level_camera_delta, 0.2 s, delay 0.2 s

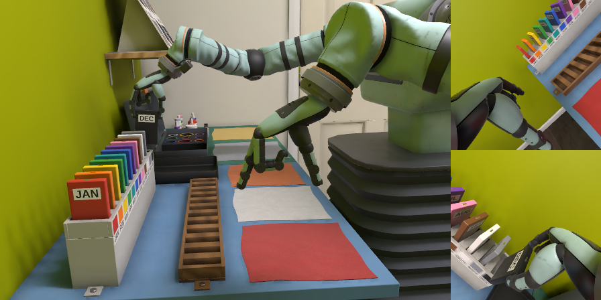R -200 138 922, -10 100 0, -99 -10 -5, 34, tips 13 8 105, 13 70 105, 5 38 53. L 65 163 463, 0 100 0, 100 0 5, 61, tips 13 11 103, 13 -89 104, 5 -37 62. Base. Camera 345, -1 25 97, 100 3 0

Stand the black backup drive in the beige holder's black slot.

R475503498500500501485t501521497i502478497m500500500 L500500500t500500500i500500500m500500500
